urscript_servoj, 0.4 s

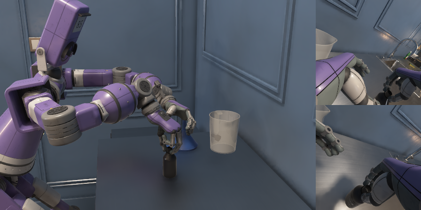R joints 129 73 -89 114 60 -89 75, 515 -365 102, 0 0 -100, 81 -59 0, 15, tips 15 31 124, 24 62 125, 7 60 126, -10 40 66. L joints 119 5 -93 69 119 -20 43, 559 -265 139, -37 -81 -45, -91 41 0, 70, tips 15 -4 125, 21 -89 125, 4 -89 125, -12 -90 122. Torso joints 384. Camera 328 -1382 585, 14 94 -30, 99 -15 -1
servoj([2.2471, 1.2796, -1.5475, 1.9975, 1.0558, -1.5552, 1.3152]) # right
rq_move(216) # right
set_thumb([0.015, 0.031, 0.124]) # right
set_index([0.024, 0.062, 0.125]) # right
set_middle([0.007, 0.060, 0.126]) # right
set_ring([-0.010, 0.040, 0.066]) # right
servoj([2.0809, 0.0808, -1.6308, 1.2032, 2.0738, -0.3485, 0.7473]) # left
rq_move(68) # left
set_thumb([0.015, -0.004, 0.125]) # left
set_index([0.021, -0.089, 0.125]) # left
set_middle([0.004, -0.089, 0.125]) # left
set_ring([-0.012, -0.090, 0.122]) # left
set_torso([0.384])

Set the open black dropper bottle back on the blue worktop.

rq_move(255) # right
set_thumb([0.016, 0.038, 0.123]) # right
set_index([0.023, 0.058, 0.125]) # right
set_middle([0.006, 0.054, 0.124]) # right
set_index([0.021, -0.090, 0.125]) # left
